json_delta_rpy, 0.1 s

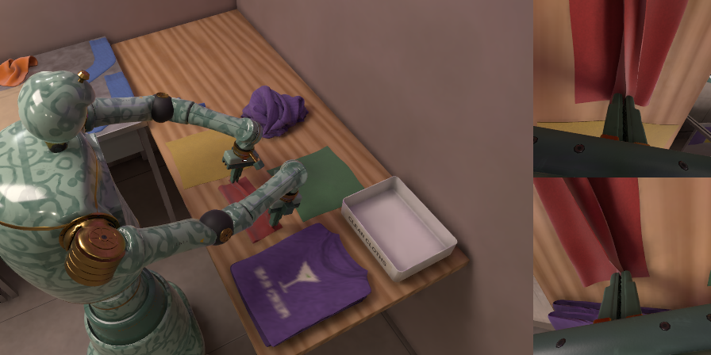R 539 -112 838, -33 -1 -94, 94 2 -33, 2. L 499 112 838, -33 0 -94, -94 -2 33, 2. Base. Camera 198 -813 1984, 27 58 -77, 89 -45 -3

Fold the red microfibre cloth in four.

{"right": {"position": {"x": 3.0, "y": 0.3, "z": -0.6}, "rotation": {"roll": -0.2, "pitch": -0.6, "yaw": -0.1}, "grip": 0.00}, "left": {"position": {"x": 3.9, "y": 0.4, "z": -1.2}, "rotation": {"roll": -0.1, "pitch": -0.6, "yaw": 0.1}, "grip": 0.00}}
